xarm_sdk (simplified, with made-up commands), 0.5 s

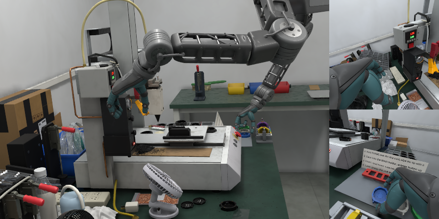R 328 -215 29, -19 38 -91, 89 47 1, 35, tips 15 13 124, 15 83 126, 6 43 73, -10 40 65. L 230 690 367, 16 -29 -94, -88 -48 0, 60, tips 15 -9 125, 21 -84 125, 5 -84 125, -13 -85 122. Base. Camera -522 1488 629, 60 -76 -24, -79 -61 -7
right.set_servo_cartesian([327.5, -215.5, 29.4, 179.4, -25.1, 118.0])
right.set_gripper_position(311)
right.move_thumb(15.0, 12.8, 124.2)
right.move_index(15.2, 82.6, 125.7)
right.move_middle(6.1, 43.2, 73.2)
right.move_ring(-9.8, 40.1, 65.2)
left.set_servo_cartesian([230.0, 690.1, 367.3, 179.9, -19.2, -61.6])
left.set_gripper_position(528)
left.move_thumb(14.7, -9.3, 124.6)
left.move_index(21.1, -83.8, 125.1)
left.move_middle(4.5, -83.9, 125.1)
left.move_ring(-12.7, -85.0, 121.7)
base.move(0.0, 0.0, 0.0)

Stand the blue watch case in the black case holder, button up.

right.set_servo_cartesian([328.7, -216.0, 18.3, 179.9, -25.3, 117.9])
right.set_gripper_position(326)
right.move_thumb(15.0, 13.1, 124.2)
right.move_index(14.8, 81.0, 125.7)
right.move_middle(6.4, 43.3, 73.9)
right.move_ring(-9.8, 40.1, 66.0)
left.set_gripper_position(531)
left.move_thumb(15.0, -9.4, 124.6)
left.move_index(21.1, -84.0, 125.1)
left.move_middle(4.5, -84.1, 125.1)
left.move_ring(-12.8, -85.3, 121.7)
base.move(-0.2, 0.2, 0.0)
